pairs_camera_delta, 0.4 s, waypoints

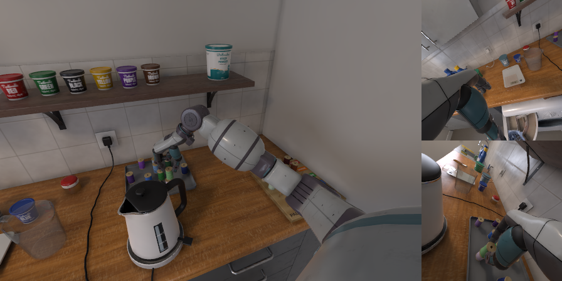R -171 111 793, -1 85 53, -99 -7 10, 11, tips 21 35 153, 24 78 155, 9 54 84. L -604 298 99, 0 85 53, 64 41 -66, 119, tips 21 14 152, 30 -130 154, 6 -130 154. Base. Head -39 32. Camera 631, 0 -85 -52

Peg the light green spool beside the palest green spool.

R: position x=+107 y=-4 z=+1 rotation rx=-0.3 ry=+6.7 rz=+3.9 grip=-11 thumb thumb_x=+1 thumb_y=+10 thumb_z=-3 index index_x=+1 index_y=-10 index_z=-3 middle middle_x=+0 middle_y=+0 middle_z=-5 | L: position x=+0 y=+0 z=+0 rotation rx=-0.1 ry=-0.1 rz=+0.1 | base forward=+0 left=+0 turn_left=+0.0
